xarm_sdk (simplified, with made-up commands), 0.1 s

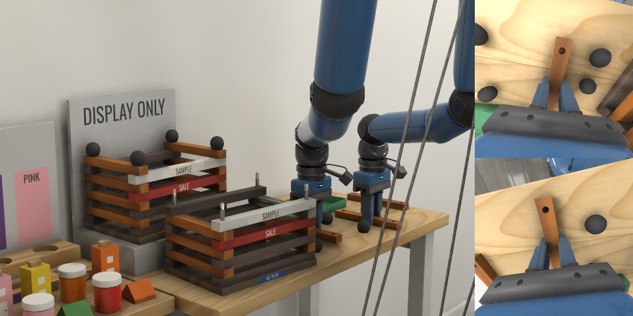R 374 -308 814, 0 0 -100, 1 100 0, 23. L 410 -108 823, 0 0 -100, 0 100 0, 23. Base. Camera -595 1233 1323, 66 -72 -19, -74 -68 -1
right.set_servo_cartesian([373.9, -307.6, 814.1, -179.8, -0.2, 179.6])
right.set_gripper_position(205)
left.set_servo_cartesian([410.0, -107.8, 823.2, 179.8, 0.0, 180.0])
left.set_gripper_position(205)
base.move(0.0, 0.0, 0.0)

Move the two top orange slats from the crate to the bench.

right.set_servo_cartesian([374.0, -307.7, 812.9, -179.8, -0.1, 179.6])
right.set_gripper_position(413)
left.set_servo_cartesian([410.5, -107.5, 816.2, 179.9, 0.1, 180.0])
left.set_gripper_position(0)
